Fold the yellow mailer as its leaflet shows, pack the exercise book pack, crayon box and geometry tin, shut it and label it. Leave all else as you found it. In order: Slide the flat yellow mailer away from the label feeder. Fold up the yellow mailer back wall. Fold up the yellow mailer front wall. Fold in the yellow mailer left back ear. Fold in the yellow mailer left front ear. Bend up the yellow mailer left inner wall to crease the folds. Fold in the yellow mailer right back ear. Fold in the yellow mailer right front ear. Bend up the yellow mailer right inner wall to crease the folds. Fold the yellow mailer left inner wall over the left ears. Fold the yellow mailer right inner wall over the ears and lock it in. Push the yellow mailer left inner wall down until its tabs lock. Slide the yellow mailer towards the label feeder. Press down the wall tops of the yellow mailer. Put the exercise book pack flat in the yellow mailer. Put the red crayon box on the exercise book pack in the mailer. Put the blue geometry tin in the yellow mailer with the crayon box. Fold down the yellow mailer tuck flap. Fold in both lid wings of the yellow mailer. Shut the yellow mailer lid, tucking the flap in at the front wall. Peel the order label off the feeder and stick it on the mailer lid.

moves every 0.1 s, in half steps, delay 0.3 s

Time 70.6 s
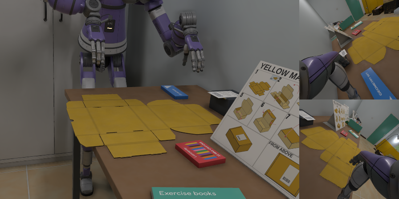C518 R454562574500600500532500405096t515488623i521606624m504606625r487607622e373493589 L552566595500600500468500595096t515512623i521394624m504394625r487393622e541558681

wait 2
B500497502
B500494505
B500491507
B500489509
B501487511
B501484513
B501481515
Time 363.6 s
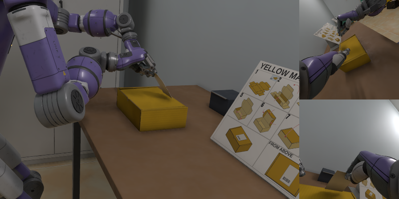C518 R509559514573562529565424497000t516541623i518551625m506545563r490543556e453563427 L490573568500600500446500584030t555396574i527356597m505347602r482355597e406529596

R476546488e484502486 L558510345494496523500
R479544490e488500490 L555512353494496523500
R484536495t505511496i501487494 L536524403497496515500
R489528497 L512538462498498505500
R495514498 L499548498
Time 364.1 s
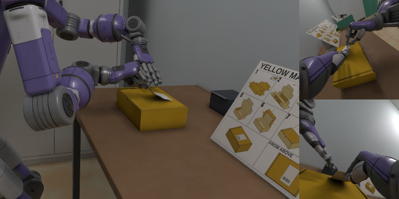C518 R503570512573562530565424497000t516541623i518551625m506545563r490543556e448563422 L498575543487599496444496583030t555396574i527356597m505347602r482355597e420533588

L499548503
L501532502
Lr499501502
Lm497503504
Lm497504505r498503504
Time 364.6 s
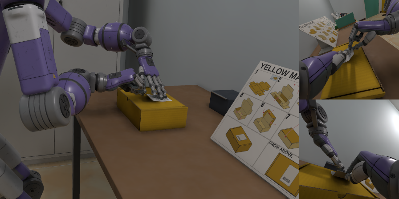C518 R501574511573561530565424497000t516541624i519551625m506545563r490543556e446563421 L501584535483598494443496582031t555396574i527356597m506344599r483353595e427537579

Lm497505505r498502503
Lm497505505
Rt503509497i500490496 Lm496505505
Rt501503499i500497499 Lr498503503
Rt500499500i500501500 Lm496504505
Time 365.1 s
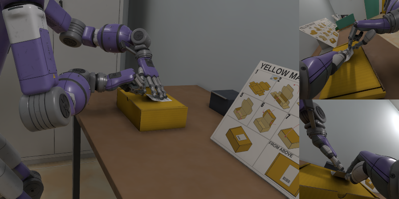C518 R501574511573562530565424497000t517541624i519551625m506545563r490543556e446563421 L501584535485599492443498582031t555396574i527356597m506344599r483353595e426538579

Ri501501500
Rt500498500i500502500 Lr499506506
Rt500497500i500502500 Lm496505506
Rt500493500i499507500m500500502r500499502 Lm496506507
Rt500490500i498509500m500499506r500499505 L497510504m496506507
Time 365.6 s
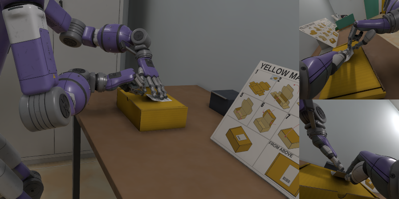C518 R501574511573562530565424497000t516540624i519553625m506545563r490543556e446563421 L501584535485599492444497583031t555396574i527356597m505344598r482353594e426538579

Rt500490500i498507500m500498507r500499505 Lm497507508r499505506
Rt500492500i498504500m500499507r500499505 Li500499499r499504505
R498500501m500499504r500499505 Li500501500m497508508r499505505
R484498495t501496501m500500502r500498504 Li500501500r499506507
R469496489t501498501i499500500m500500502 Lm496508508
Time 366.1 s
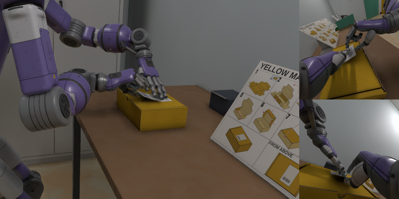C518 R501574511573562530565424497007t514530624i517561625m506543568r490542560e446563421 L501584534485599492444498583031t555396574i527356597m505345600r482354595e426538579

R452490482t501499501 Lm495508508
R448486473498498501500t500497500i499504500m500501502r500500501 L496512505508496507500m494508509
R473486464494490505500t500493500i500510500e503482449 L491512500514486497500
R504488455487480509500t500489500i500515500 L483514493521474489500
R521488449484474508500t500489500i500515500 L462514479523462488500m494507508r498505505
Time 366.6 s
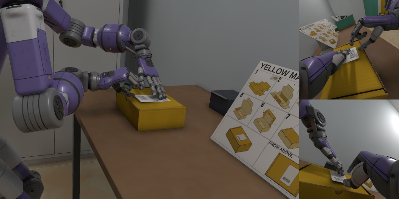C518 R496573509573562530565424497012t515525625i515563625m506543573r490540565e443563419 L501584534485599492444498583029t555396574i527357597m506346601r483355597e426538579

R527488448484474508500 L445512467519456493500
R530490449486476507500i500504500 L436510467513468498500m494507508
R533488450487478509500 L439510473506486504500m499507508r501502502
R535490451488480508500 L442510478m501508509
R538490451488480506500e542410438 L447504480m502508509r502500501
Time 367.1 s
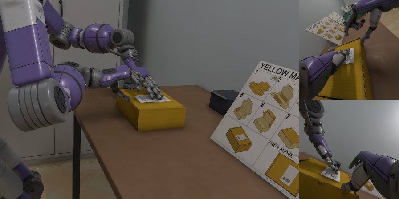C518 R496570496562570535569430519035t515513625i515581625m506544574r490540566e449553400 L493585529498600501424498565030t555396574i527357596m499345601r480358600e415542583

R539492453489482505500e536410448 L462474488m505507508r502500500
R540492455490482507500 L479442502m505506506r502498498
R539494458490484507500 L476444541502502504500m507502501r501497496
R541494457489484505500 L461468578501504502500m505494494r500497497
R539494458491486505500 L449486598498506501500m503492492
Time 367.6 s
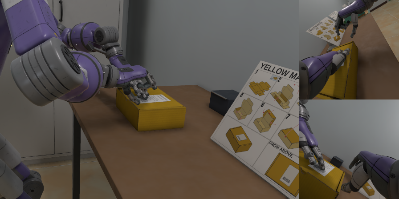C518 R504568484551578538568437538036t515512625i515582625m506544574r490540566e459532383 L482581524498600502422497563025t555396574i527357596m499354611r482358601e407544585

R543492456491486505500 L447488603497504499500
R543494458491486505500 L448486601497504499500m500495495e413420549
R543494458492486506500 L448488601499504498500m500497496
R543494458492486506500 L449488602499504498500m500497496
R543494460491488505500 L450488600
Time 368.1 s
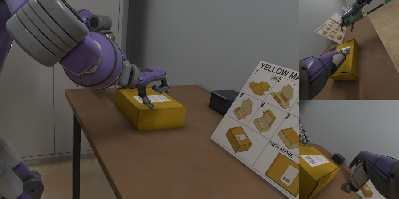C518 R514566472541583537565445552036t515512625i515582625m506544574r490540566e462512375 L471573545498600502424498565028t555396574i527357596m504350606r482355598e393531597

R543496460493488504500 L452488599497504499500
R542496463493488504500 L455490592
R526498476 L471492557
L489496522
R502500499
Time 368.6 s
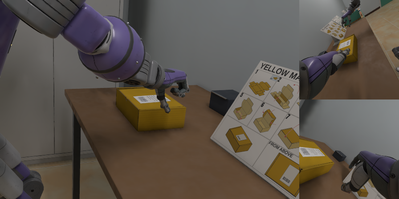C518 R524565462534587536561451562036t515512625i515582625m506544574r490540566e462500372 L460570569500600500426500568029t555396574i527357596m504346602r482355598e373509604

hold
hold
hold
hold
hold
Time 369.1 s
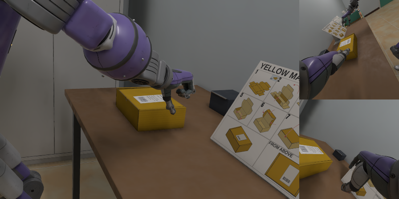C518 R528565459532588535559453565036t515512625i515582625m506544574r490540566e462499372 L456569577500600500427500568030t555396574i527357596m504346602r482355598e370502605

hold
hold
hold
hold
hold
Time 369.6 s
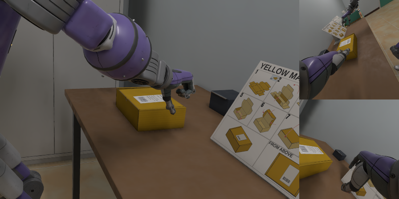C518 R528565459532588535559453565036t515512625i515582625m506544574r490540566e462499372 L456569577500600500427500568030t555396574i527357596m504346602r482355598e370503605

hold
hold
hold
hold
hold
